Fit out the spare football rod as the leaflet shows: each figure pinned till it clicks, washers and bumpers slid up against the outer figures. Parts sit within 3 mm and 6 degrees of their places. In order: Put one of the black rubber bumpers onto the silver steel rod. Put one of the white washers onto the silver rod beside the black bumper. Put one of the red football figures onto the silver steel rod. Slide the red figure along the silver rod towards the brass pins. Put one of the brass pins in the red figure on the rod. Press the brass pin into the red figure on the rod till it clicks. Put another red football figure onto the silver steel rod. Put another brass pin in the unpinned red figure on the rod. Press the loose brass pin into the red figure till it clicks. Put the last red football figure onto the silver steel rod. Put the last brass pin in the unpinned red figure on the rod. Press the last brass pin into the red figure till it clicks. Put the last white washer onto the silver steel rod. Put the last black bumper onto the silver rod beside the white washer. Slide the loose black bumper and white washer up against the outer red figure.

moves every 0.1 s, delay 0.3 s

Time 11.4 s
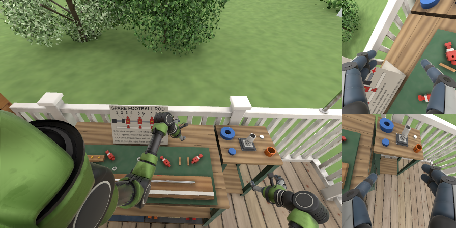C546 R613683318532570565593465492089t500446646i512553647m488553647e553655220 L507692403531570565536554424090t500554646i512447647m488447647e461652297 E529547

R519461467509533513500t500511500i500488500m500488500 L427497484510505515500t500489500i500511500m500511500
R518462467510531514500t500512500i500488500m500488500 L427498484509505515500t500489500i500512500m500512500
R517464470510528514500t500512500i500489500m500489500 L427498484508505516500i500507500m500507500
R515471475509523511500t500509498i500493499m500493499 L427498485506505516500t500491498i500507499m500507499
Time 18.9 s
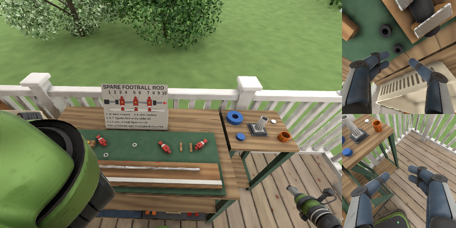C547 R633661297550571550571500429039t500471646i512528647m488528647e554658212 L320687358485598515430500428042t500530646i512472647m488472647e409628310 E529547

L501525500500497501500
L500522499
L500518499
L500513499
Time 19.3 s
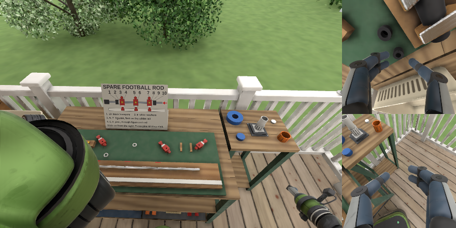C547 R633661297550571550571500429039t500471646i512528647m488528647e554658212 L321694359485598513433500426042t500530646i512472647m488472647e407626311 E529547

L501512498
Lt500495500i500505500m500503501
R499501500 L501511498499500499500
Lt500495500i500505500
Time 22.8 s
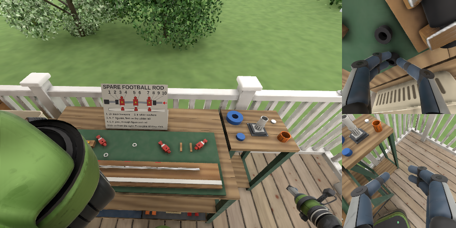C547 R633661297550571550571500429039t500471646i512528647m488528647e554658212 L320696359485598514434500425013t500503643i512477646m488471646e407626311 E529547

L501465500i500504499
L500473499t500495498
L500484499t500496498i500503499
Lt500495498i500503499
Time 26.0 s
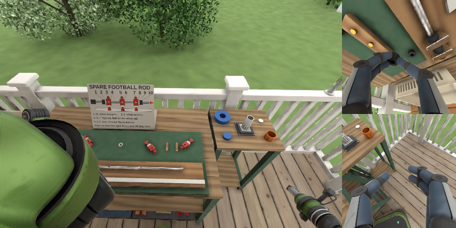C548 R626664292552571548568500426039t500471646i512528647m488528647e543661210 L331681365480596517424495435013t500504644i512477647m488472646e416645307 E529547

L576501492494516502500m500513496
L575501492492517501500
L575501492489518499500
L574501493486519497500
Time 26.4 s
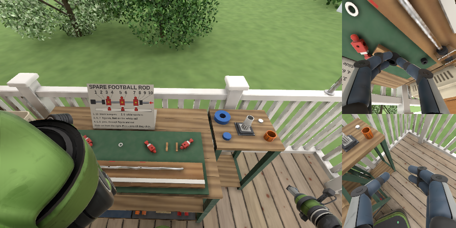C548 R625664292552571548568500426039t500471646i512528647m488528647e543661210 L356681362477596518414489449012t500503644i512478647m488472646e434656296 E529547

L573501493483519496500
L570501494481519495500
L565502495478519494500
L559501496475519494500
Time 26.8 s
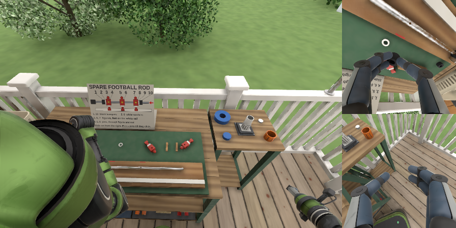C548 R625664292552571548568500426039t500471646i512528647m488528647e543661210 L380681359481598509406484470011t500503644i512478647m488472646e444660288 E529547

L554502497473518494500
L552502497472518494500
L552502497472519495500
L555501497474520496500
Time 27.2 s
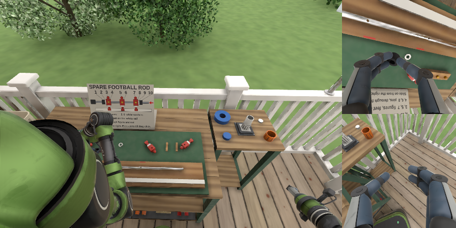C548 R625664292552571548568500426039t500471646i512528647m488528647e543661210 L401681357485598486401485495011t500503644i512478647m488472646e449660288 E529547

L560501495478523499500t500493497i500504499
L566502494482526501500t500492496i500505499m500514496
L570502493486529503500
L573502492489531503500t500491496
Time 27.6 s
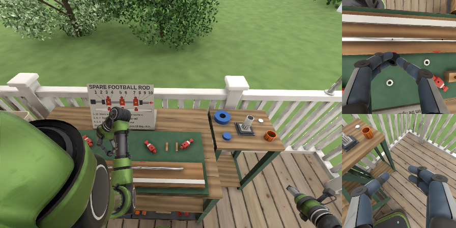C548 R625664292552571548568500426039t500471646i512528647m488528647e543661210 L419682355482590461403491522011t500503644i512479647m488472646e452659291 E529547

L575501491490532504500i500504499
L575502491491532505500
L575502491492531506500
L575502491492531506500
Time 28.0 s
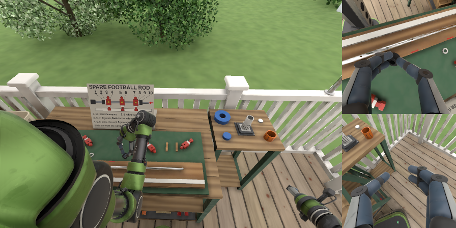C548 R625665292552571548568500426039t500471646i512528647m488528647e542661210 L442682352464583457417492555011t500503644i512479647m488472646e458660286 E529547

L576502491491530506500
L576502491491529507500
L577503491491528508500
L577503491491527509500
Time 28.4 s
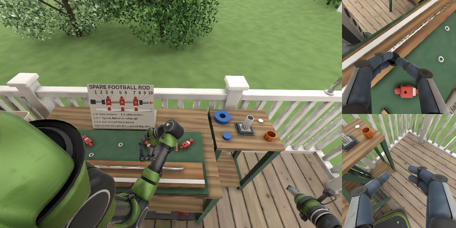C548 R625665292552571548568500426039t500471646i512528647m488528647e542661210 L467682349443575467443493582010t500502644i512479647m488472646e463660283 E529547

L577502490490525510500
L577502490490522511500
L577502491490520511500
L576503491490518512500
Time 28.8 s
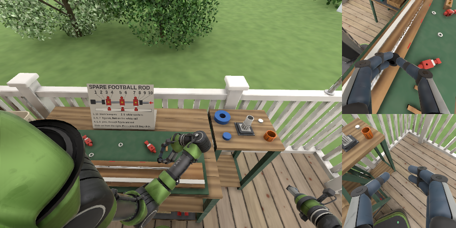C548 R625665292552571548568500426039t500471646i512528647m488528647e542661210 L492682346426565480472498596010t500502644i512479647m488472646e472659285 E529547

L571506491490517514500
L563511491490515516500
L547520491490512518500
L530529492490510520500
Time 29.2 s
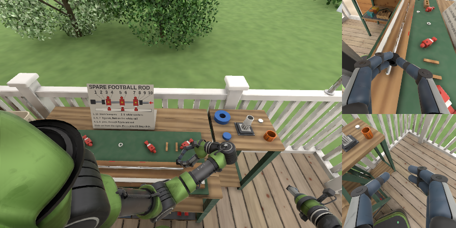C548 R625665292552571548568500426039t500471646i512528647m488528647e542661210 L516683343414550491494507600010t500502644i512479647m488472646e490652289 E529547

L512534493491507518500
L498533494493505515500
L489526496495503509500
L486518498t500493497m500515496
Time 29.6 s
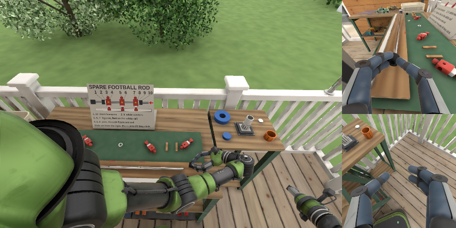C548 R625665292552571548568500426039t500471646i512528647m488528647e542661210 L529690341404528498503517598010t500502644i512479647m488472646e507642292 E529547

L487511499t500495498i500502500m500513497
L489506499t500496499i500501500m500511497
hold
hold
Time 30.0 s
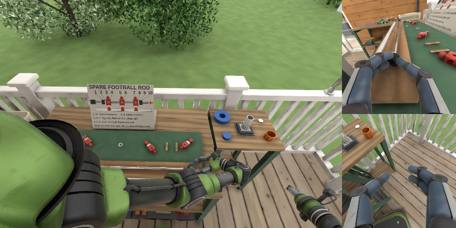C548 R625665292552571548568500426039t500471646i512528647m488528647e542661210 L525697340402520500504522597010t500502644i512480647m488472646e510639293 E529547

Lt500494497i500502499m500511497
L499500500
hold
hold
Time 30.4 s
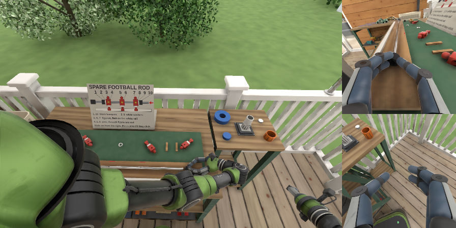C548 R625665292552571548568500426039t500471646i512528647m488528647e542661210 L524697340402521500504522597011t500503645i512480647m488472646e508641293 E529547

hold
L498502499
L496502499
L494502500
L493501500
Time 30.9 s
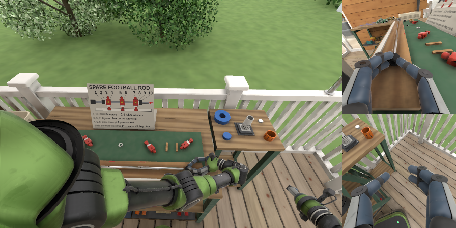C548 R625665292552571548568500426039t500471646i512528647m488528647e542661210 L524697340402521500504522597010t500503645i512480647m488472646e508641293 E529547

L492501500t500494498m500513497
L491501500t500493497i500503499m500514496
L491501500t500495498i500502500m500512497
L499501500t500493497i500503500m500514496
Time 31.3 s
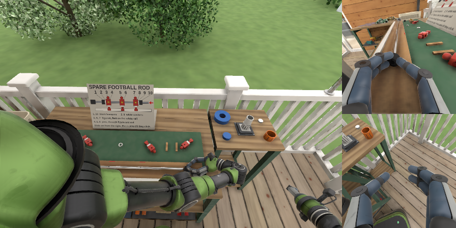C548 R625665292552571548568500426039t500471646i512528647m488528647e542661210 L522697340402521500504522597010t500502645i512480647m488472646e505643292 E529547

Lm500515496
hold
L499501499
hold
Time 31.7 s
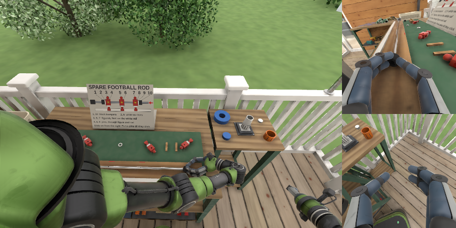C548 R625665293552571548568500427039t500471646i512528647m488528647e542661210 L521697340402521499504522598010t500502645i512480647m488471646e504643292 E529547

hold
L499501499t500492496
L500501499t500491496i500503499m500516495
L500500500501498500500
L500500500503496500500t500495498i500500499m500512497
L500499500504494500500
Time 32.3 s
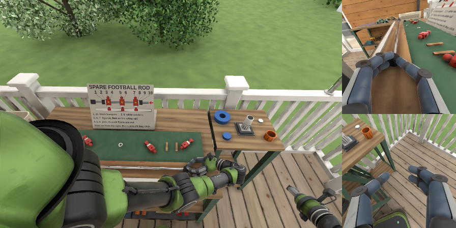C548 R625665292552571548568500426039t500471646i512528647m488528647e542661210 L522697340402521500504522597009t500502645i512481647m488472646e505643292 E529547

L500499500505493500500
L499499500505493499500
L499500501506493499500
L499500500505493499500
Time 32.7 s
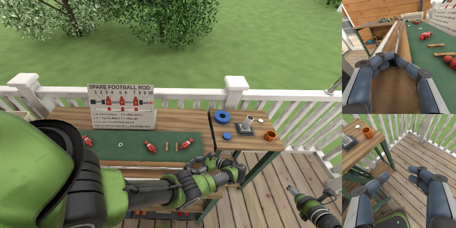C548 R625665292552571548568500426039t500471646i512528647m488528647e542661210 L522697340402521495499518598010t500502645i512480646m488471646e508640294 E529547

L500500500504494499500
L499500499
L499500500
L499500500501499500500
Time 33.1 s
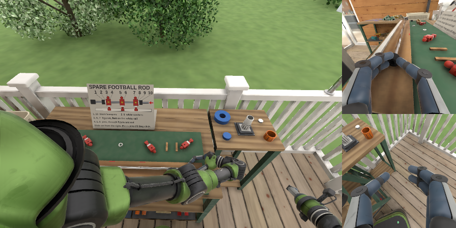C548 R625665292552571548568500426039t500471646i512528647m488528647e542661210 L522697340403522489491513599010t500502645i512480646m488471646e512636297 E529547

hold
hold
L499501499500500500500
hold
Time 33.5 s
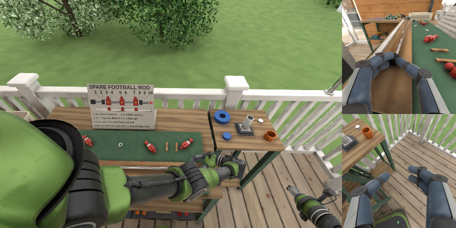C548 R625665292552571548568500426039t500471646i512528647m488528647e542661210 L522697340403522487490511599010t500502645i512480646m488471646e513635298 E529547

hold
L498500500500499500500
L496501500499498500500
L494501501499497500500
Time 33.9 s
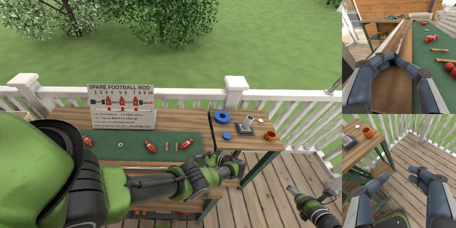C548 R625665292552571548568500426039t500471646i512528647m488528647e542661210 L522697340403522487490511599010t500502645i512480646m488471646e513635298 E529547

L494501501499497500500
L494501501499497500500
L494501501499496500500
L493501501499496500500
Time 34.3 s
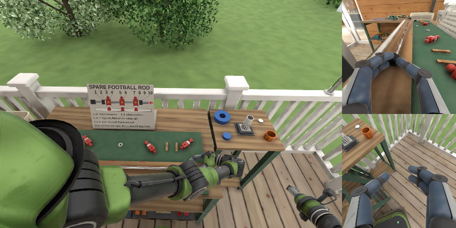C548 R625665292552571548568500426039t500471646i512528647m488528647e542661210 L520697340404522484487512598010t500502645i512480646m488471646e512635299 E529547

L493500501499497500500
L493500500499498500500
L494500500
L493501499t500493496i500505498m500509498
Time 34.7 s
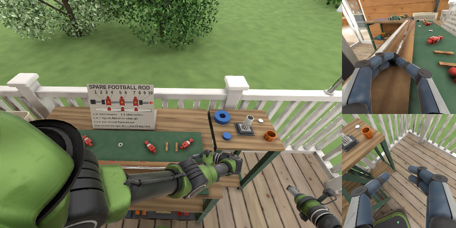C548 R625665292552571548568500426039t500471646i512528647m488528647e542661210 L519697341404522480483513598010t500502645i512480646m488471646e511635301 E529547

L494501499
hold
Li500501500m500511498
Lt500493497i500501500m500513497
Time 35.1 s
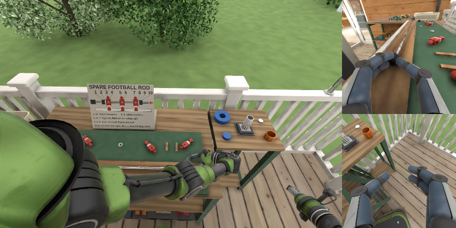C548 R625665292552571548568500426039t500471646i512528647m488528647e542661210 L517697341405522479482514597008t500501644i512483645m488471647e508638300 E529547

Lt500492496i500502500m500514497
Lt500491496i500503500m500515497
hold
Lt500496498i500501500m500508499
Lt500501500i500499500m500500499
Lt500502500i500497500m500498500
Lt500503500i500496500m500497500
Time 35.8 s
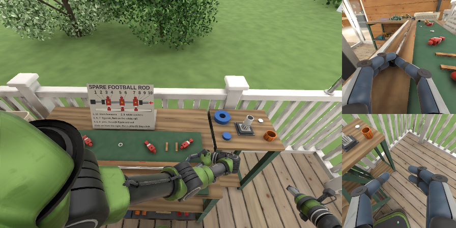C548 R625665292552571548568500426039t500471646i512528647m488528647e542661210 L517697341405522479482514597005t500500644i512485645m488471647e508638300 E529547

L498501499t500504500i500494500m500495500
Lt500514501i500489501m500491500
Lt500526501i500481501m500484500
Lt500523501i500482501m500486500
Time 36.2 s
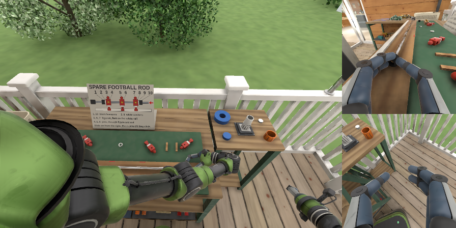C548 R625665292552571548568500426039t500471646i512528647m488528647e542661210 L517697341405522479482514597010t500503644i512483645m488470647e508638299 E529547

Li500492501m500495500
Li500501501m500503500
Li500506500m500507500
Lm500508500
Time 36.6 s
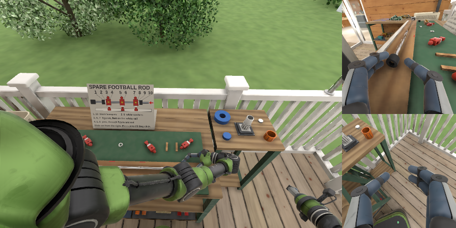C548 R625665292552571548568500426039t500471646i512528647m488528647e542661210 L516697341405521479482514597050t500526645i512466646m488455647e508639299 E529547

Lm500508500
Li500502500m500508500
Lm500507500
Lm500506500
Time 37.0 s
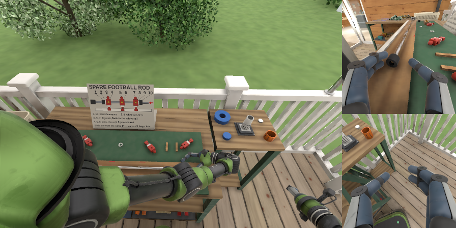C548 R625665292552571548568500426039t500471646i512528647m488528647e542661210 L516697341405521479482514597047t500530645i512470646m488462647e508639299 E529547

hold
L501500500501500498500m500504499
L503499501502501496500m500504499
L505497501503503493500m500504499
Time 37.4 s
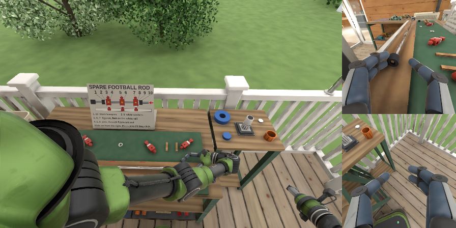C548 R625665292552571548568500426039t500471646i512528647m488528647e542661210 L516697341405521479482514597043t500530645i512471646m488468647e508639299 E529547

L505494501505505489500m500502500
L505491502507507484500m500500501
L504489502508508481500
L501488502508508480500m500499500
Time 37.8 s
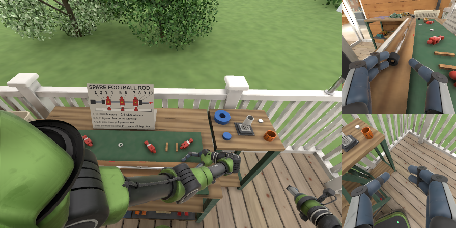C548 R625665292552571548568500426039t500471646i512528647m488528647e542661210 L518696341406527481484513598042t500530645i512471646m488472646e504643297 E529547

L499489502508508481500
L497491502508507483500
L496494502506506487500
L495497501504504491500
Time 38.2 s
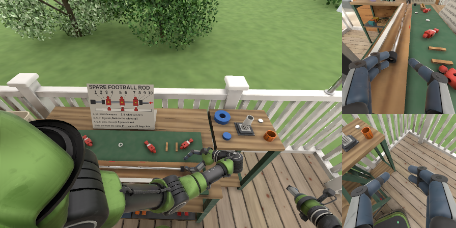C548 R625665292552571548568500426039t500471646i512528647m488528647e542661210 L519693342413548492495507600042t500530645i512471646m488471647e492651289 E529547

hold
L498500500501501498500
hold
hold
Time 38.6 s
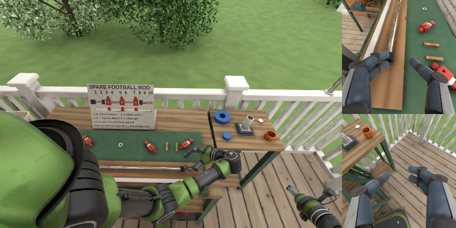C548 R625665292552571548568500426039t500471646i512528647m488528647e542661210 L519691343421561501502501600042t500530645i512471646m488471646e485655286 E529547

hold
hold
hold
L498501499
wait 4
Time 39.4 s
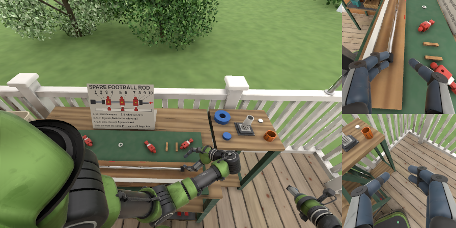C548 R625665292552571548568500426039t500471646i512528647m488528647e542661210 L518691343421562502503500600042t500530645i512471646m488471646e485655285 E529547

L498500500
L496500500
L494500500
L493501500
L493501500
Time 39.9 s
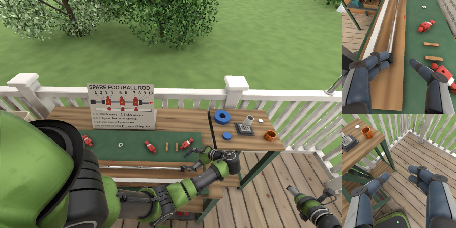C548 R625665292552571548568500426039t500471646i512528647m488528647e542661210 L518691343421562502503500600042t500530645i512471646m488471646e484655285 E529547

L493501499
L493501499
L493501499
L492501500
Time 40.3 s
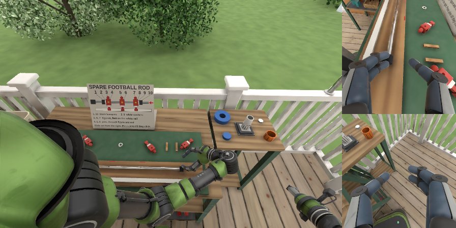C548 R625665292552571548568500426039t500471646i512528647m488528647e542661210 L516691344421562502503500600042t500530645i512471646m488471646e483656285 E529547

L492501500
L493501500
L493501500
L493501500
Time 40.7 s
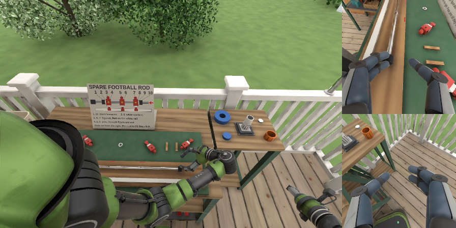C548 R625665292552571548568500426039t500471646i512528647m488528647e542661210 L513691344421562502503500600042t500530645i512471646m488471646e481657284 E529547

L492501499m500500501
L494501499
hold
L498501500m500499500
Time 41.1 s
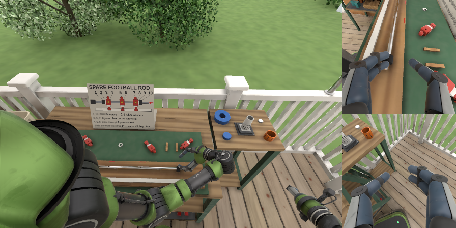C548 R625665292552571548568500426039t500471646i512528647m488528647e542661210 L511691344421562502503500600042t500530645i512471646m488471646e479657284 E529547

hold
hold
hold
L500498499
